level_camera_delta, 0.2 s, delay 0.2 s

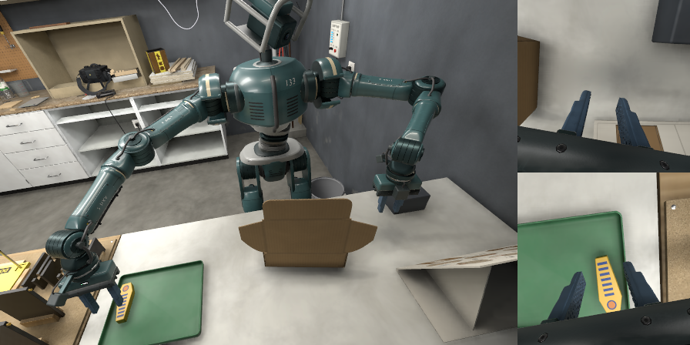R -466 618 286, 6 98 -21, -97 0 -25, 51. L 348 574 517, 1 100 0, 100 -1 -6, 35. Base. Camera 711, -6 61 79, 100 10 0

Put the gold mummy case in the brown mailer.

R500537525500500500496 L500500500500500500500 B500500500
